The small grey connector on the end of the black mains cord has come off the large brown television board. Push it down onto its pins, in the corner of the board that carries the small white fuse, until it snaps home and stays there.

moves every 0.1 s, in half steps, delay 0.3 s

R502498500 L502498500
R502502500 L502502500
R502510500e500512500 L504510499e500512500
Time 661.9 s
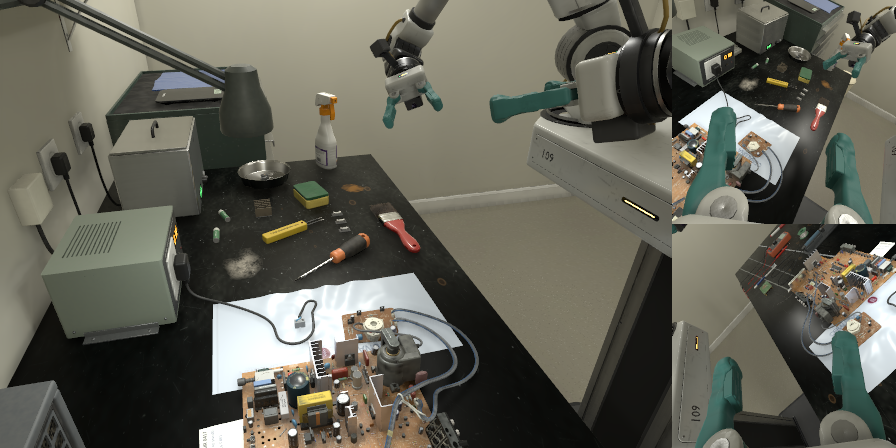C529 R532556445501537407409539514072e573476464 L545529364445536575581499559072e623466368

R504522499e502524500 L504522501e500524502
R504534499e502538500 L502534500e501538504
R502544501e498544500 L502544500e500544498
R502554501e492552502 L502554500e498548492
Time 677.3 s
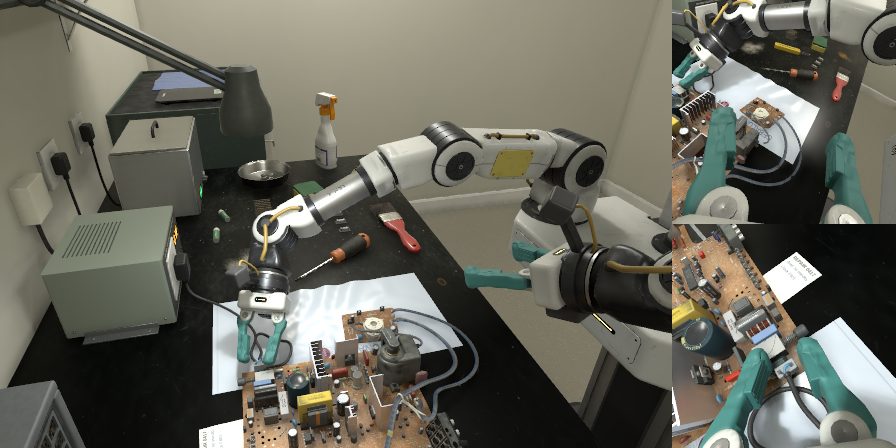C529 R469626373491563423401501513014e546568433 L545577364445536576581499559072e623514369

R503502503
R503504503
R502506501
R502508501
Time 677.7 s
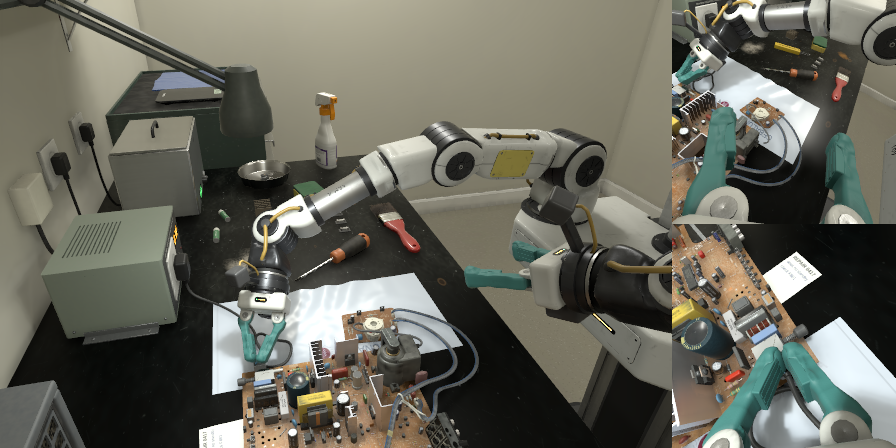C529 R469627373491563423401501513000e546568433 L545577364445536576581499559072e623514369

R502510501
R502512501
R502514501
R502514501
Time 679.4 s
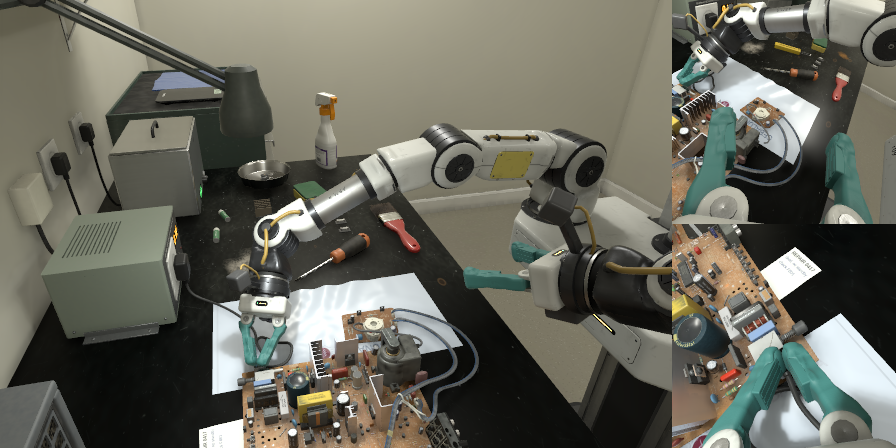C529 R469628373490563423401501513001e546569433 L545577364445536576581499559072e623514368

R521420563
R523426562
R521440553
R514462534
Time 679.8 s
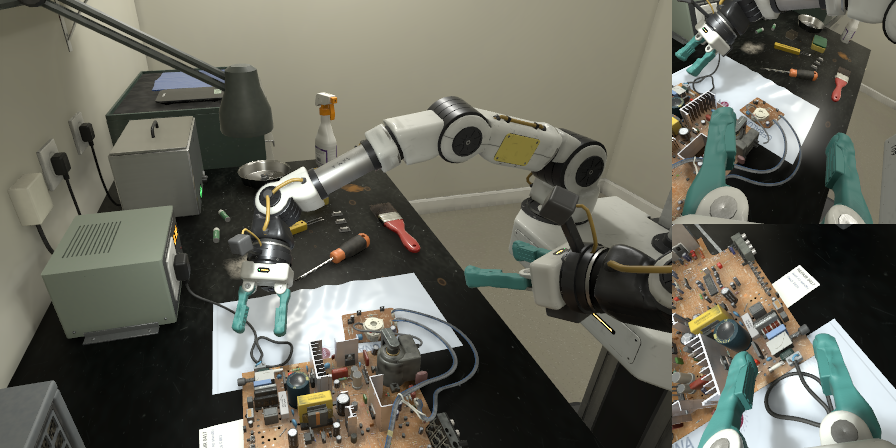C529 R470614379490563423401500513045e549556435 L545577364445536576581499559072e623514369

R508484515
hold
hold
hold
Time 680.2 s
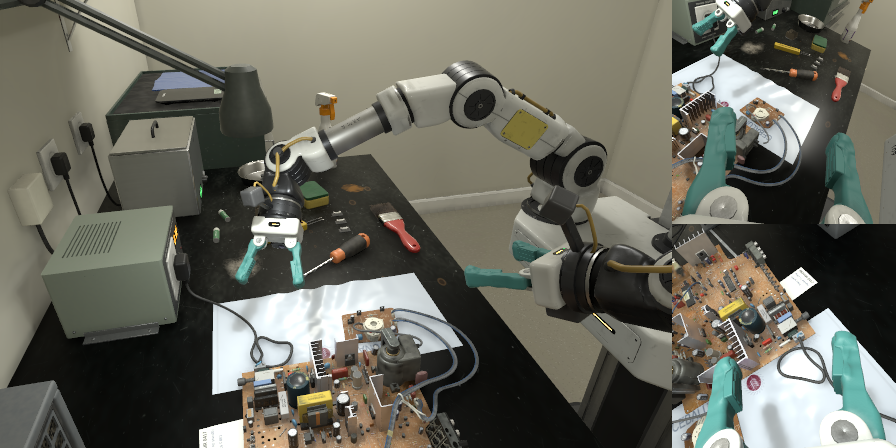C529 R474602389490563423401500513072e553545440 L545577364445536576581499559072e623514368

hold
hold
hold
hold
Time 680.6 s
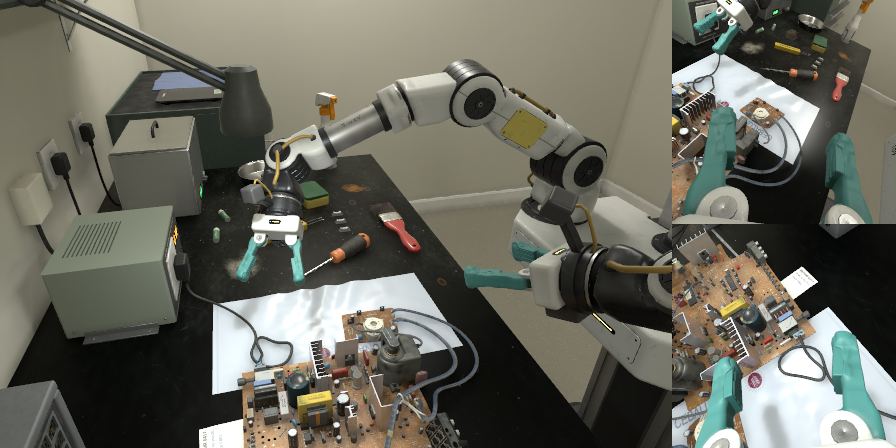C529 R474602389490563423401501513072e553545440 L545577364445536576581499559072e623514368

hold
hold
hold
hold
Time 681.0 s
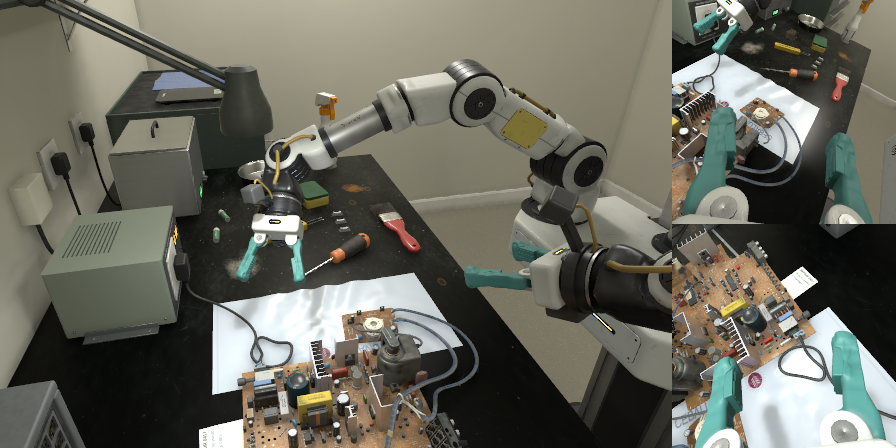C529 R474602389490563423401501513072e553545440 L545577364445536576581499559072e623514369

hold
hold
hold
hold
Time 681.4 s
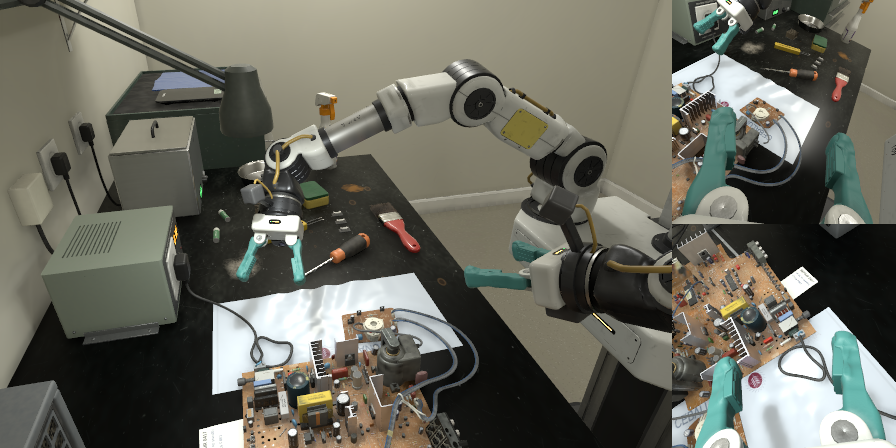C529 R474602389490563423401501513072e553545440 L545577364445536576581499559072e623514369

done
